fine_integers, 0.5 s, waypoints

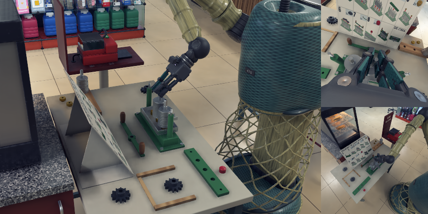R 691 -18 199, 71 -13 -69, -18 -98 0, 13. Base. Camera 1485 1159 969, -48 -71 -51, -84 54 4
69080,-1839,19859,28178,-2513,11987,1274,0,0,0

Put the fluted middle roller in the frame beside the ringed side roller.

68992,-1863,18828,28173,-2513,12002,0,1,1,1
